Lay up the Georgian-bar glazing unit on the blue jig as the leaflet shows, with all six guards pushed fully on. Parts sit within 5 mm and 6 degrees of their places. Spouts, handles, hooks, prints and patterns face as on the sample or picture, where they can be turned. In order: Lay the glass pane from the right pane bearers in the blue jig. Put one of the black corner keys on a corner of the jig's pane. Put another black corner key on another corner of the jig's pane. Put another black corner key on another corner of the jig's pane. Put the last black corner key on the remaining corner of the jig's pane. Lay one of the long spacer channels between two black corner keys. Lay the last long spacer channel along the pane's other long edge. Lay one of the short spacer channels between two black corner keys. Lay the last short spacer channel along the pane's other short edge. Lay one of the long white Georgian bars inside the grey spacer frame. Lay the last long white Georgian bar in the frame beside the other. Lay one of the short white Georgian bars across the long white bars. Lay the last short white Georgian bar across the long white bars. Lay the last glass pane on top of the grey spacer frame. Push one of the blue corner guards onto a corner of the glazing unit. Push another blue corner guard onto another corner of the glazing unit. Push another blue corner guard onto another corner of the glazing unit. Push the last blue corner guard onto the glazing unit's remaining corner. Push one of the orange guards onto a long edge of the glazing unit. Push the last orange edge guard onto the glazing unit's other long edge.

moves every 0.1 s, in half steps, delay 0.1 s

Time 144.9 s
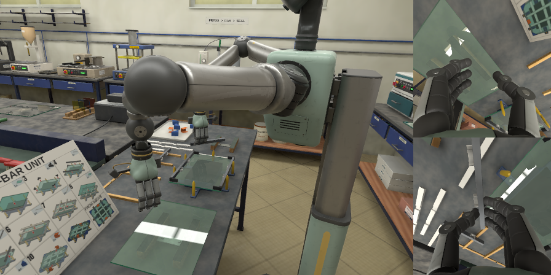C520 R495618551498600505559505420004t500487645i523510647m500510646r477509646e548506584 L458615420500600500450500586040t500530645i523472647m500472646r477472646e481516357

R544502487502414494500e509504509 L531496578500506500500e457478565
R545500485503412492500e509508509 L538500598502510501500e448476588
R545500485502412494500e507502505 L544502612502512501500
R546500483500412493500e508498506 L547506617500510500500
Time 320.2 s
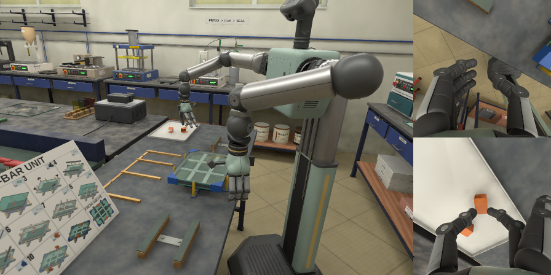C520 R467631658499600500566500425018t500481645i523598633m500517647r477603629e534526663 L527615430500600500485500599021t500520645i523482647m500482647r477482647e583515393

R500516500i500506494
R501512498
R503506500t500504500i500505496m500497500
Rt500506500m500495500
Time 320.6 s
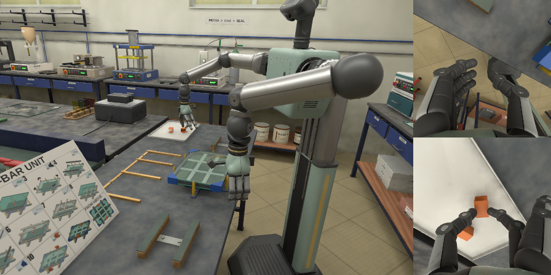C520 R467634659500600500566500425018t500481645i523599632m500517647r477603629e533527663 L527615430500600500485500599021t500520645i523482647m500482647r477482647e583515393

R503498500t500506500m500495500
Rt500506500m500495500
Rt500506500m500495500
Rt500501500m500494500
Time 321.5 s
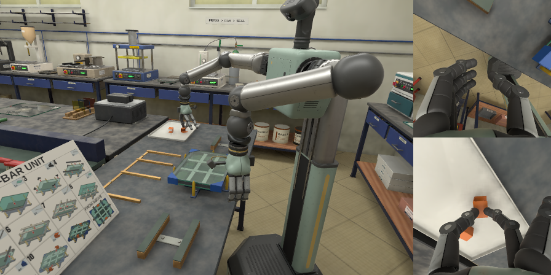C520 R467634658499600500566500425007t500486646i523602630m500511648r477601630e533527663 L527615430500600500485500599021t500520645i523482647m500482647r477482647e583515393

Rt500528485i500494505m500462475r500494505
R503500500i500494505r500494505
R503496500i500494505r500494505
R501490491t500527485i500493505r500493505
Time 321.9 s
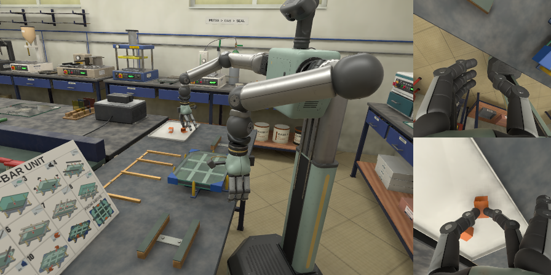C520 R467634658499600500566501425005t500487646i523595635m500510647r477595635e533527663 L527615430500600500485500599021t500520645i523482647m500482647r477482647e583515393

R502482477500498500500i500493505r500493504
R505476452500494500500
R506472426500492500500i500495503r500494503
R502474404500490500500i500497501r500493504
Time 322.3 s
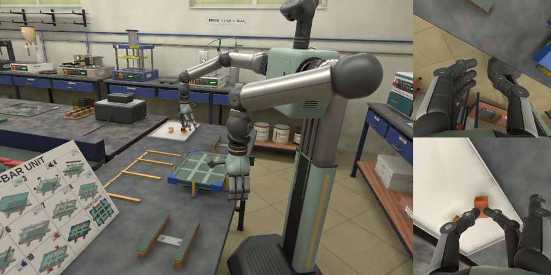C520 R467630651499600500569500427005t500487646i523588640m500510647r477587640e534526663 L527615430500600500485500599021t500520645i523482647m500482647r477482647e583515393

R502476386500486500500
R504480380498486499500i500497502r500494503e463488466
R504482376498486499500i500494503e456488459
R505482379500486500500e451490451
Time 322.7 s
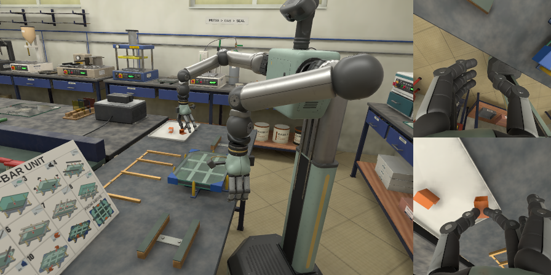C520 R468626627500600500575500434005t500487646i523585642m500510647r477580644e529524659 L527615430500600500485500599021t500520645i523482647m500482647r477482647e583515393

R506484377500486500500i500498501e449490447
R504488376498486499500i500498501r500499500e446494438
R503490377498484499500e447498433
R504490380498484499500e451498431
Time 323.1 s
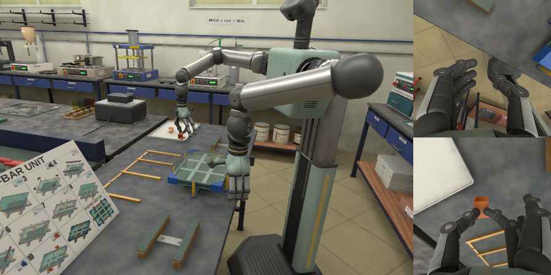C520 R468623596500600500583500444005t500487646i523580645m500510647r477578645e516521644 L527615430500600500485500599021t500520645i523482647m500482647r477482647e583515393

R505492379498486499500e450496421
R504494376500486500500
R504494380499486502500
R504496380497486500500
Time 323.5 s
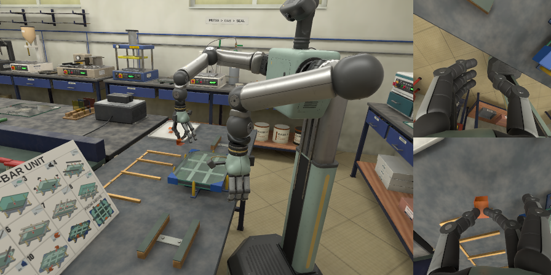C520 R469622572500600500588500452005t500487646i523579645m500510647r477578645e508521631 L527615430500600500485500599021t500520645i523482647m500482647r477482647e583515393

R503498377498486499500
R504500376500486500500e471502389
R504500376499484502500
R504504380499486502500
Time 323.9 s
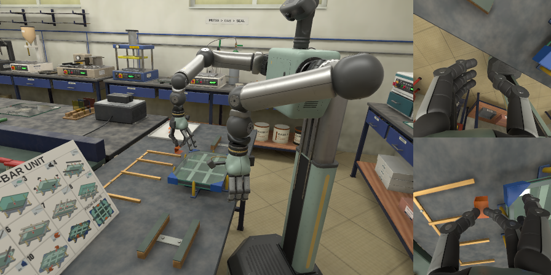C520 R469622542501600500593499464005t500487646i523579645m500510647r477578645e500522603 L527615430500600500485500599021t500520645i523482647m500482647r477482647e583515393

R505508386498486499500
R505508403498488499500
R503510426499490502500
R503510453499494502500
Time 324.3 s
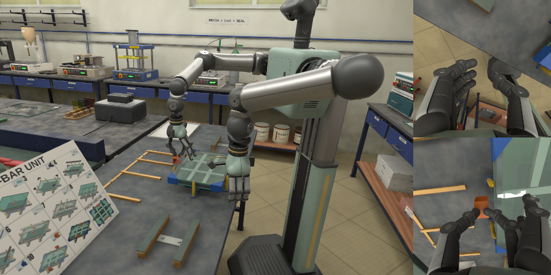C520 R470624522502600499596498471005t500487646i523579645m500510647r477578645e499524586 L527615429500600500485500599021t500520645i523482647m500482647r477482647e583515393

R502508480
R501504496
hold
hold
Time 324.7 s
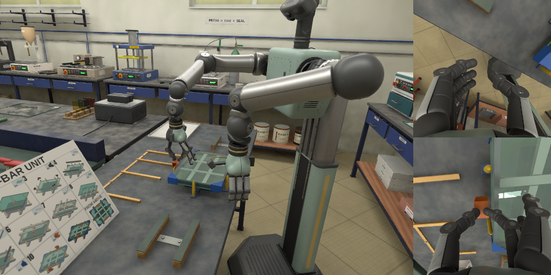C520 R470625517501600499596499473005t500487646i523579645m500510647r477578645e500526579 L527615430500600500485500599021t500520645i523482647m500482647r477482647e583515393

hold
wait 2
R501500506
hold
hold
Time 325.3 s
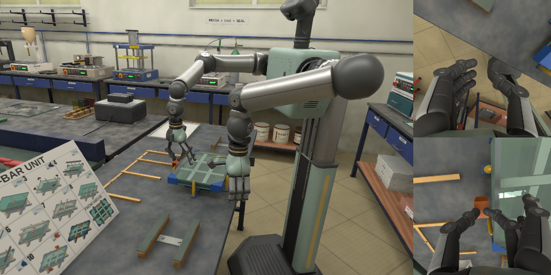C520 R470626517501600499596499473005t500487646i523579645m500510647r477578645e500526579 L527615430500600500485500599021t500520645i523482647m500482647r477482647e583515393

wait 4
R503498502
R505496503
R507496505
R508496503
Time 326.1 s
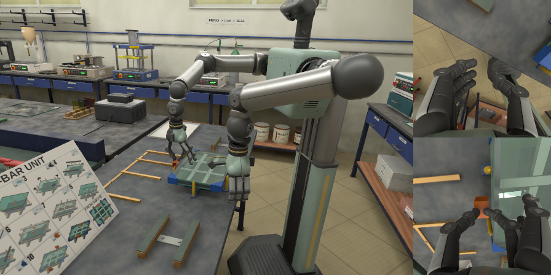C520 R471625517501600499596499473005t500487646i523579645m500510647r477578645e500526580 L527615430500600500485500599021t500520645i523482647m500482647r477482647e583515393

R510496500500500503500
R511496498
R513498499
R516498499
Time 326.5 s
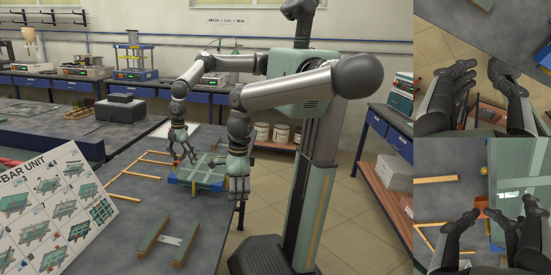C520 R473625517500600499596500473005t500487646i523579645m500510647r477578645e500526580 L527615430500600500485500599021t500520645i523482647m500482647r477482647e583515393

R517498500
R518498498
R522498496500498497500
R525500496
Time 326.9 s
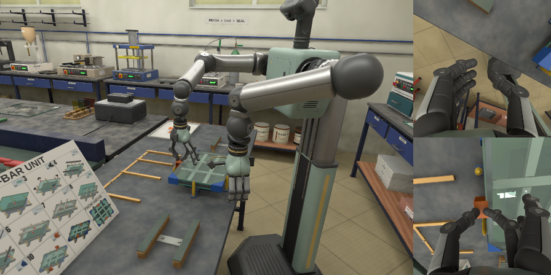C520 R475625516499600500596500473004t500486646i523579645m500509647r477578645e500526581 L527615430500600500485500599021t500520645i523482647m500482647r477482647e583515393

R531500495
R533498494
R535498493e500498493
R533500491499500494500
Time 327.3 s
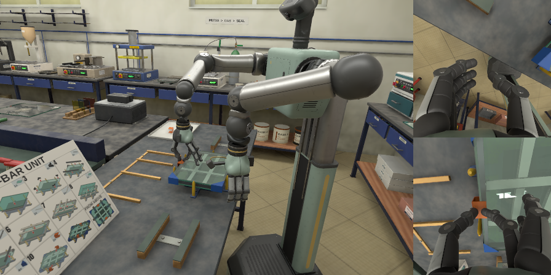C520 R478625515499600500596501473004t500483647i523579645m500505646r477578645e500526581 L527615430500600500485500599021t500520645i523482647m500482647r477482647e584515393

R536500491
R536502491t500530484m500480485
R536504491m500482486
hold
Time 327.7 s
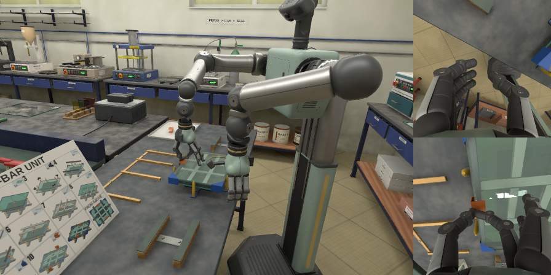C520 R480625515499600500596501472000t500481647i523579645m500493640r477578645e500525581 L527615430501600500485500599021t500520645i523482647m500482647r477482647e584515393

hold
hold
R521504495497498493500
hold
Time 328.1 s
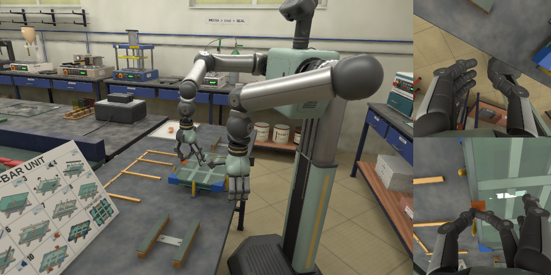C520 R481625514499600500596501473000t500482647i523579645m500493640r477578645e500525581 L527615430500600500485500599021t500520645i523482647m500482647r477482647e584515393

Rt500532484m500484487
R503498502500500500500t500531484
hold
Rt500529484m500484486
